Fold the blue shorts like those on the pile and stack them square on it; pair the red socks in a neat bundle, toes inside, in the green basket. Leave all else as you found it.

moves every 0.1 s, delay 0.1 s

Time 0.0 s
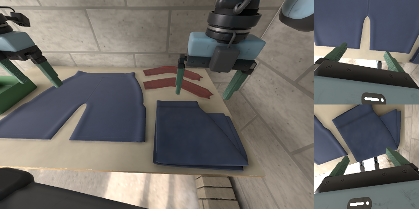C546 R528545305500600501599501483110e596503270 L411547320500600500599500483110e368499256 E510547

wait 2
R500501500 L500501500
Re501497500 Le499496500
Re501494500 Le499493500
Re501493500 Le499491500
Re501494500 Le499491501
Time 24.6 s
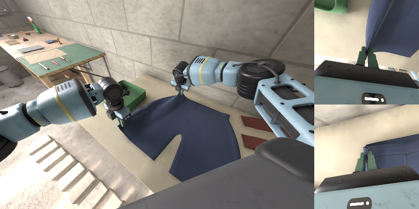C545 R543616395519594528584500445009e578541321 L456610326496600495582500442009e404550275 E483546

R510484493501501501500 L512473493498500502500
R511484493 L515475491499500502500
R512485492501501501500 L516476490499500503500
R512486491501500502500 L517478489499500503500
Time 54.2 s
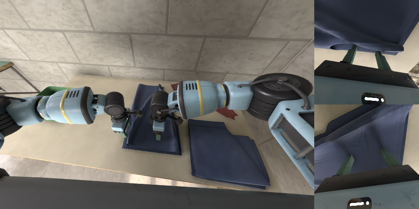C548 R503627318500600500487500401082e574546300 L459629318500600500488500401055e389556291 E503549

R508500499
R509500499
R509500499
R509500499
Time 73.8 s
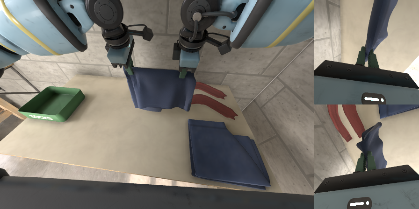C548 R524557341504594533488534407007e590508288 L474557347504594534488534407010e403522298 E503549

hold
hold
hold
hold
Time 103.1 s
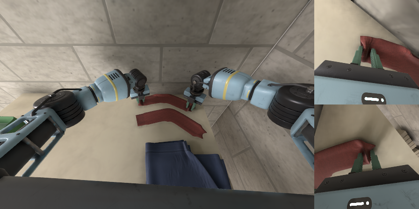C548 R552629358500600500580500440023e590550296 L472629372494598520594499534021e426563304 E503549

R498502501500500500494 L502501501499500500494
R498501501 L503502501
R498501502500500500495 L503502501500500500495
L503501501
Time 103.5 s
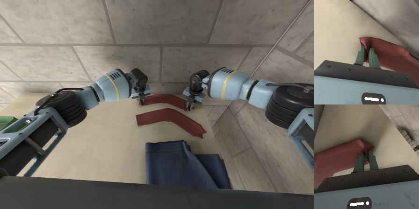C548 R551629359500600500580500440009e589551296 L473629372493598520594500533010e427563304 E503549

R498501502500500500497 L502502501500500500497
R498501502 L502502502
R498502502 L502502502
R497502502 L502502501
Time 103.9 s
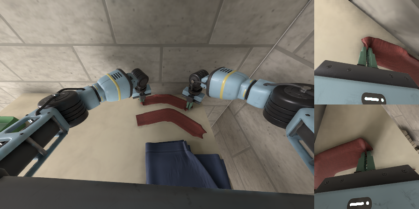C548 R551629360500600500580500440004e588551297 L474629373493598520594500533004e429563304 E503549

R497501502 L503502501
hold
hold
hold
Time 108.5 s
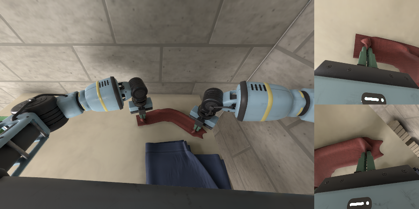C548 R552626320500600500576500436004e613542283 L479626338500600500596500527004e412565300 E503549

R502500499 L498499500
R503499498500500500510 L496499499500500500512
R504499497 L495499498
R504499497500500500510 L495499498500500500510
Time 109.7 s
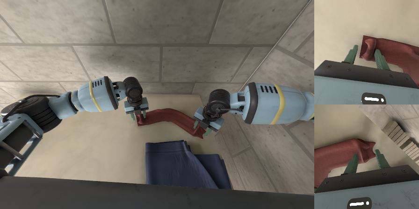C548 R556624316500600500577500436050e618541279 L474624336500600500596500527050e407564299 E503549

R500494500 L500493500
R500498500 L500498500
hold
hold
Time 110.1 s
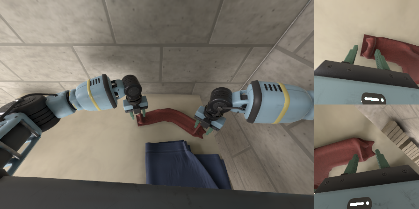C548 R556622316500600500576500436050e618540279 L474622336500600500596500527050e406563299 E503549

R498503500
R497506500500500500503
R496508500
R495509500
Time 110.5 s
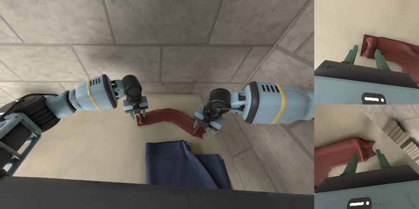C548 R555624316500600500576500436053e617542280 L474622336500600500596500527050e406563299 E503549

R495509500
R496507500
hold
hold
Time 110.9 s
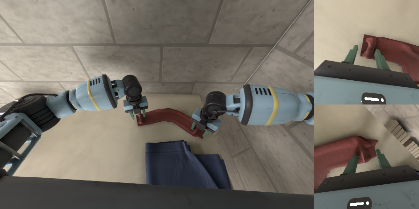C548 R554627316500600500576500436053e616543281 L474622336500600500596500527050e406563299 E503549

hold
R500502500
R500505500
R500505500
R500504500
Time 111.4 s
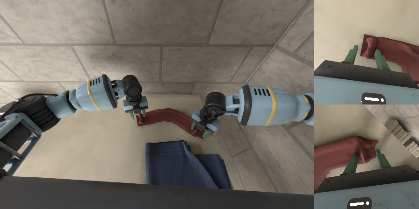C548 R554628316500600500576500436053e616544281 L474622336500600500596500527050e406563299 E503549

hold
hold
hold
R499502500500500499495
R498502501500500499489
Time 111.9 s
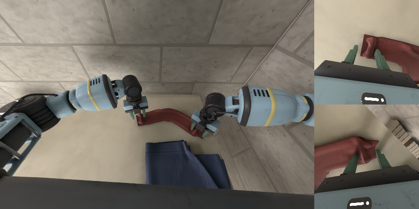C548 R554628316500600500576501436052e616544281 L474622336500600500596500527050e406563299 E503549

R498503501
R498502501499501500494
R498502502
R498502502499500499490
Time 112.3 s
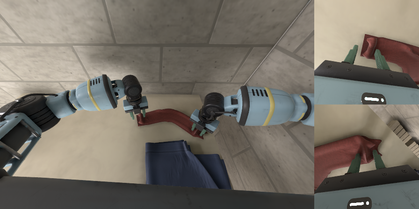C548 R553628317500600500576501435036e615544282 L474622336500600500596500527050e406563299 E503549

R497502502
R498503501500500500497
R498503502
R498502501499500500493
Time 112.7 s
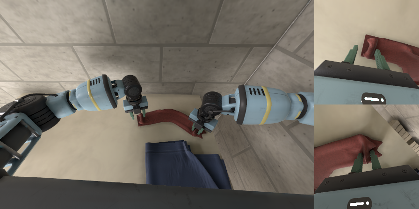C548 R552628318500600501576501435023e614544283 L474622336500600500596500527050e406563299 E503549

R498502502
R498503501500500500494
R498502502500500500500
R498502501499500499497
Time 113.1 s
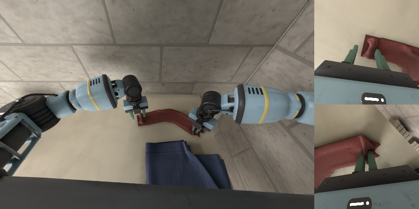C548 R551628319500600501576501435010e613544283 L474622336500600500596500527050e406563299 E503549

R497503502
R497503502500500500500
R498502502
R498502501
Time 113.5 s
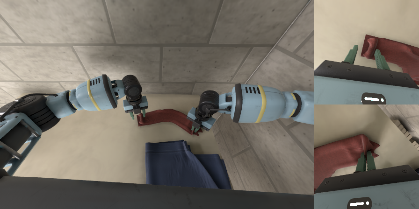C548 R550628320500600500576500435006e612545284 L474622336500600500596500527050e406563299 E503549

Re497498502
hold
hold
hold
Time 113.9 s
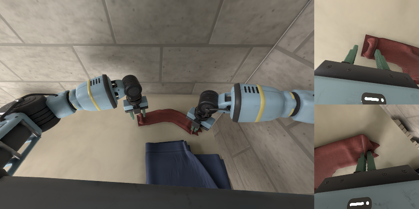C548 R549628320500600500576500435006e611544285 L474622336500600500596500527050e406563299 E503549

R499498501
R498492501
R497487502
R497485502
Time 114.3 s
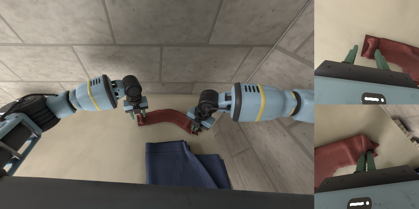C548 R549626320500600500576500435006e611543285 L474622336500600500596500527050e406563299 E503549

R496484503
R495483505
R493484506499500499500
R492485506498499498500
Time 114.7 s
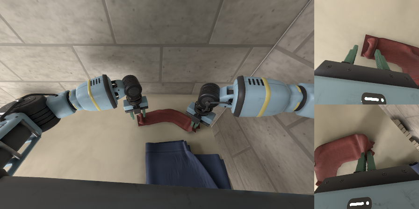C548 R547620322500600500576500435006e610540285 L474622336500600500596500527050e406563299 E503549

R491487507497499497500
R490488508497499496500
R491491507497499497500
R493493506498499498500
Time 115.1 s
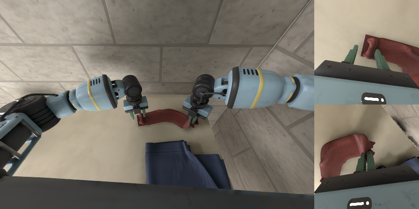C548 R543613325505600496577493436006e603537290 L474622336500600500596500527050e406563299 E503549

R497497504499500498500
R499499501
R500500500500500500500
hold
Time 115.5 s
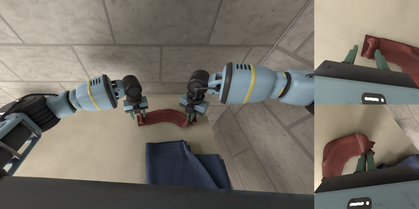C548 R541612326507600494577491437006e601537291 L474622336500600500596500527050e406563299 E503549

hold
R498499501499500499500
R495497503498500498500
R492496506498499497500
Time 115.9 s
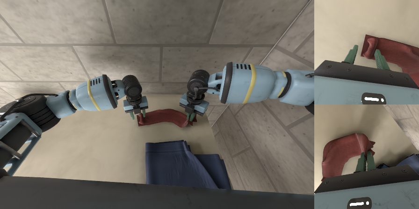C548 R541612327508599494577490437006e599536292 L474622336500600500596500527050e406563299 E503549

R490496507498499497500
R489496507497499497500
R489497508496499496500
R487498509496499495500
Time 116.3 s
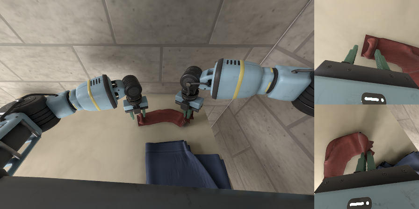C548 R537610330512599490577485438006e593536294 L474622336500600500596500527050e406563299 E503549

R486500510497499495500
R486503510497499496500
R486506510496499496500
R486508511497498496500
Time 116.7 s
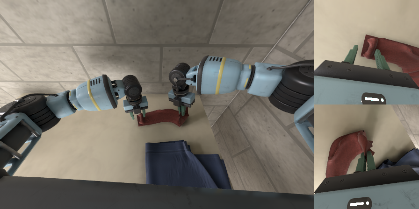C548 R531611334520597485576475441006e578538299 L474622336500600500596500527050e406563299 E503549

R486509511497498496500
R488510510497498496500
R489511509497499496500
R490511507498499496500
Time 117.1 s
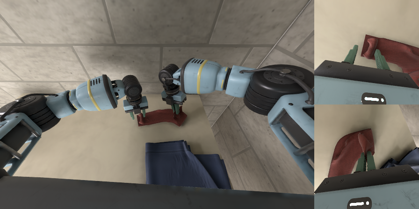C548 R526614339525595481576468444006e568542301 L474622336500600500596500527050e406563299 E503549

R491512506498499497500
R493512506498499497500
R494513505
R495512504499499498500
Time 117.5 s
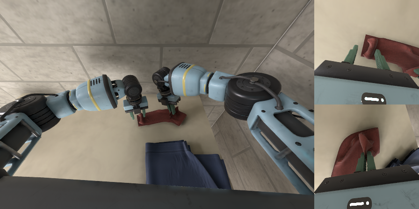C548 R522619342531592478575462446006e557547300 L474622336500600500596500527050e406563299 E503549

R496511504499499498500
R497507503
hold
hold
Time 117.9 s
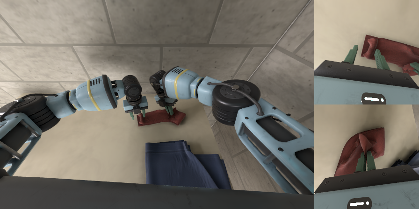C548 R520624343533592477575460447006e550551299 L474622336500600500596500527050e406563299 E503549

R499500499500500499500
hold
hold
R500500500502500502500
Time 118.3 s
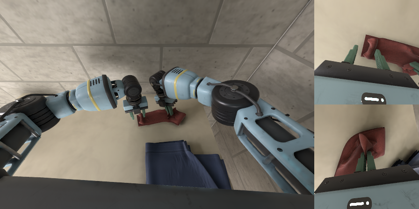C548 R520624343533592477575460447006e550551299 L474622336500600500596500527050e406564299 E503549

R501499500505499505500
R501498501507498508500
R500499500507497509500e530488502
R498500499507496510500
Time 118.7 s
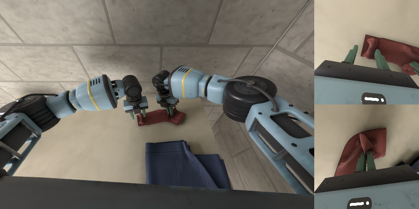C548 R520623343523596486580473447006e561547301 L474622336500600500596500527050e406563299 E503549

R497501499506495511500
R496502498506493511500
R495502498505492509500
R495503498504493507500
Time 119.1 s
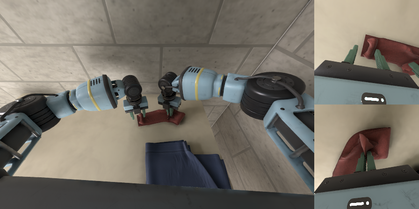C548 R518624342509599496588490454006e571546300 L474622336500600500596500527050e406563299 E503549

R496503498503494506500
R498502499501496504500
hold
hold
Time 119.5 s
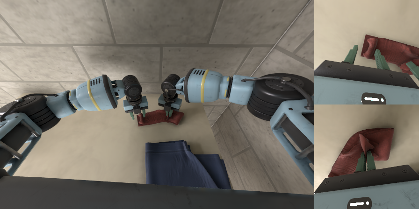C548 R517625342503600498591496459006e575546300 L474622336500600500596500527050e406563299 E503549

hold
R500500500500500500505
hold
hold
hold
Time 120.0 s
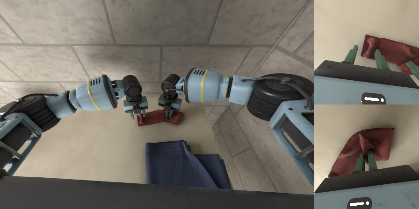C548 R517625342503600498591496459011e575546300 L474622336500600500596500527050e406563299 E503549

R500500500501500501511
hold
R500498500501500502508
R500498500501500502500
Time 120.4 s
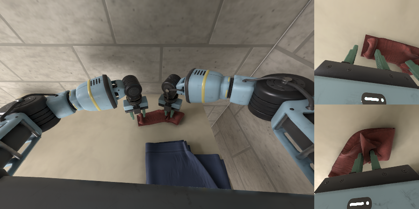C548 R517625342503600499591497459022e576546300 L474622336500600500596500527050e406563299 E503549

R500496500501500502503
R500493500500500501500
R500493500
R500497500
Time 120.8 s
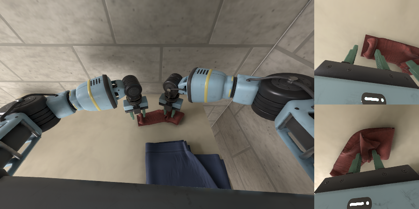C548 R517622342500600500591500459033e578545299 L474622336500600500596500527050e406563299 E503549

hold
hold
R501490500
R503481500
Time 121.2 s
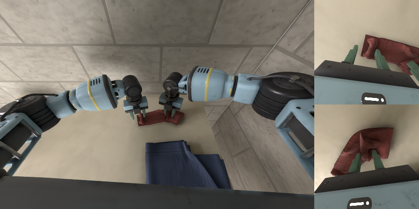C548 R517622342500600500591500459033e578545299 L474622336500600500596500527050e406563299 E503549

R506478500
R509480499
R515481500
R521483499
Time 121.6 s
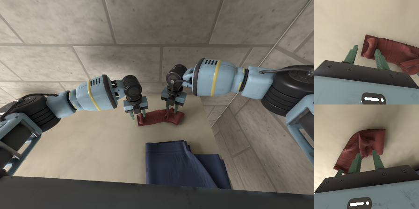C548 R521612342500600500591500459033e583539298 L474622336500600500596500527050e406563299 E503549

R529485499e524487492
R534488498
R537490498
R538494498
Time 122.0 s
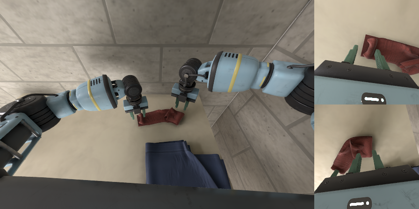C548 R536606341500600500591500459033e595535294 L474622336500600500596500527050e406564299 E503549

R536496499
R531498499
R518499499
hold
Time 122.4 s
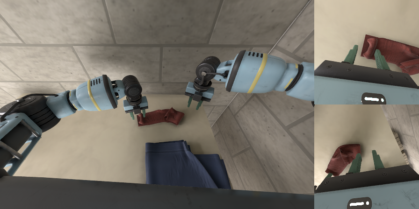C548 R548605340500600500591500459033e604535289 L474622336500600500596500527050e406564299 E503549

R500500500
hold
R501499499
R507496495 L501501500
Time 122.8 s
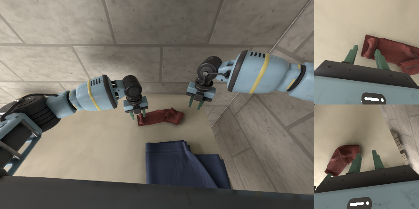C548 R548605340500600500591500459033e604535289 L474622336500600500596500527050e406564299 E503549

R515492491500499500504 L501502500500500499500
R521488487500498500500 L501503500
R525485484500498500505 L502504500501499499500
R528484481500498500500e526488478 L503505499501499498500
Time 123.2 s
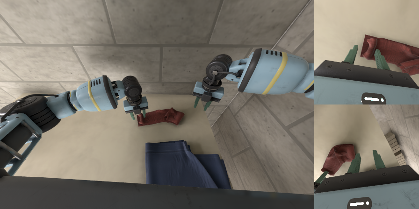C548 R557600335500600500592500461038e612532283 L474624336501600501596499527050e406564299 E503549

R530483480e527489475 L502505499500500498497
R531482480500498500500 L502504500500500499500
R531482480500498500504 L503504500500499499500
R529484481 L503505499500499499500
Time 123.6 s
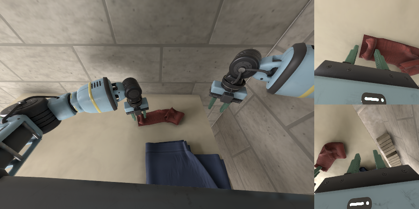C548 R570592326500600501593500463042e624529271 L475626336503600501596497528047e406566298 E503549

R526485483499498500500 L502504500501500499500
R522487485 L501504500501500499500
R500501500500500500500 L501499500500500500500
R501500499
